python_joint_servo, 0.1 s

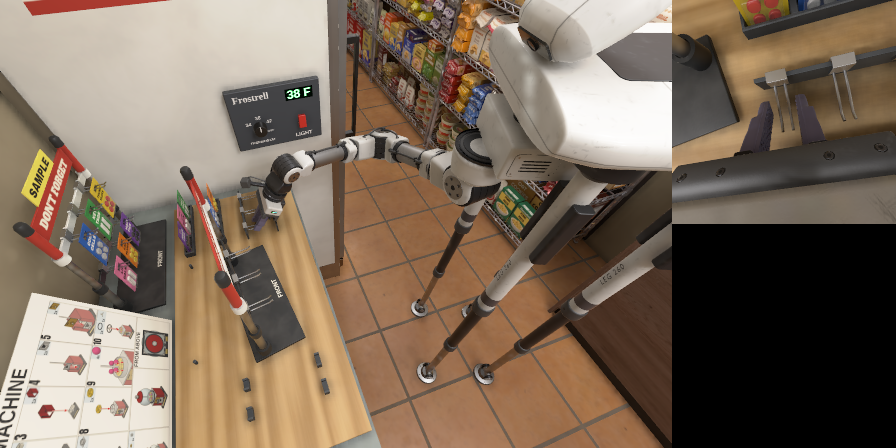R joints 61 72 -81 109 62 -73 23, 826 -11 929, 51 21 -83, 38 -93 0, 28. Torso joints 667. Base. Camera 529 583 1683, 5 -62 -78, -100 -6 -1
arm.servo_j([1.059, 1.249, -1.419, 1.898, 1.084, -1.269, 0.404])
arm.gripper.move(0.028)
torso.move(0.667)
base.move(0.000, 0.000, 0.000)

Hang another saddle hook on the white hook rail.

arm.servo_j([1.041, 1.234, -1.432, 1.869, 1.062, -1.252, 0.397])
